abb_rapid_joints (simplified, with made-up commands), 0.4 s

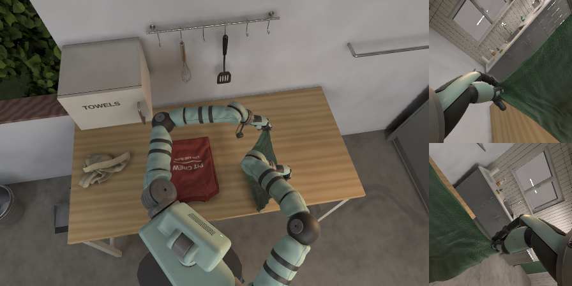R joints 123 18 -100 87 127 -122 156, 460 18 1231, 8 -29 -95, 85 -48 22, 0, tips 13 33 105, 19 44 106, 4 32 101. L joints 62 71 -47 100 95 -60 30, 559 241 1208, 19 -11 -98, -85 49 -22, 0, tips 18 -58 97, 17 -67 105, 5 -27 98. Torso joints 387. Base. Camera -15 -136 2335, 29 36 -89, 78 -63 0
T_ROB_R: MoveAbsJ [123.1,17.7,-99.7,86.8,126.7,-122.0,156.1], v10, fine, tool0;
T_ROB_R: g_MoveTo 0.0;
T_ROB_R: Set_thumb [13.2,33.2,104.8];
T_ROB_R: Set_index [19.2,43.7,106.0];
T_ROB_R: Set_middle [4.2,31.6,101.2];
T_ROB_L: MoveAbsJ [62.3,70.9,-47.5,99.6,94.7,-59.8,30.2], v10, fine, tool0;
T_ROB_L: g_MoveTo 0.0;
T_ROB_L: Set_thumb [18.5,-58.0,97.0];
T_ROB_L: Set_index [16.9,-66.6,105.2];
T_ROB_L: Set_middle [5.4,-26.7,98.3];
Set_torso [386.7];
Set_base [0.0,0.0,0.0];

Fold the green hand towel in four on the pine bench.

T_ROB_R: MoveAbsJ [116.7,19.0,-99.4,84.5,119.6,-119.4,152.4], v150, fine, tool0;
T_ROB_R: Set_thumb [18.0,70.6,81.7];
T_ROB_R: Set_index [13.4,15.5,89.7];
T_ROB_R: Set_middle [4.2,27.7,98.4];
T_ROB_L: MoveAbsJ [63.2,63.8,-49.8,92.2,91.9,-59.5,28.1], v150, fine, tool0;
T_ROB_L: Set_thumb [17.7,-74.5,84.5];
T_ROB_L: Set_index [16.8,-47.6,101.0];
Set_base [0.0,0.1,0.0];
